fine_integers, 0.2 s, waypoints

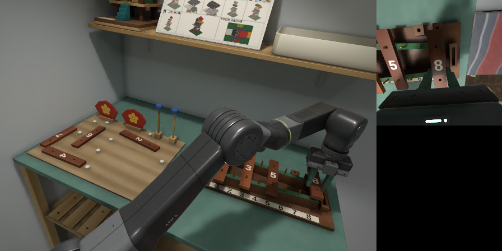R 594 -466 100, 0 0 -100, 5 -100 0, 33. Base. Camera -81 -255 606, 80 30 -51, 40 -91 9
59405,-46594,9958,31403,774,-40,3302,0,0,0

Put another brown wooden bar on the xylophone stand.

59357,-46621,8918,31434,779,-46,2350,2,47,2
